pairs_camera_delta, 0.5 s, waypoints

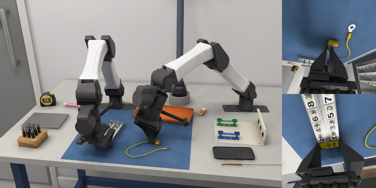R -146 183 1186, 7 86 51, 95 9 -29, 60. L 44 175 1177, -34 83 44, -14 41 -90, 10. Camera 1513, -4 -91 -41

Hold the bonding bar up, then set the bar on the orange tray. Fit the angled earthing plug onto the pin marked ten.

R: position x=+3 y=-11 z=-8 rotation rx=-1.9 ry=-3.2 rz=-1.4 grip=-10 | L: position x=+0 y=-13 z=-4 rotation rx=+1.7 ry=-3.2 rz=+4.6 grip=-5
